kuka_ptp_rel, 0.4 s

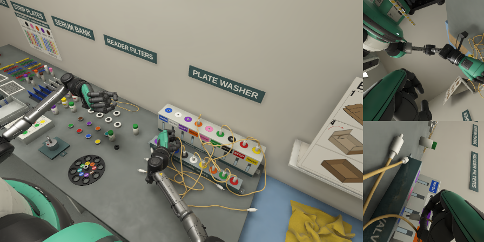R joints 43 31 -76 95 -33 -46 16, 575 -47 85, 87 -36 -34, 40 91 7, 0, tips 17 37 106, 19 52 108, 7 46 62, -10 43 55, -22 42 51. L joints 20 33 -5 91 129 -88 -167, 464 148 278, 54 -84 10, 84 54 0, 6, tips 17 -32 106, 18 -62 108, 6 -44 74, -10 -40 66, -21 -39 59. Torso joints 353. Base. Camera 77 -306 754, 63 32 -70, 51 -86 7

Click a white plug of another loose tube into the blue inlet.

R: PTP_REL {A1 -1.00, A2 3.10, A3 1.63, A4 4.60, A5 5.59, A6 0.89, A7 1.40}
L: PTP_REL {A1 0.03, A2 0.00, A3 0.01, A4 -0.10, A5 0.02, A6 -0.06, A7 -0.03}
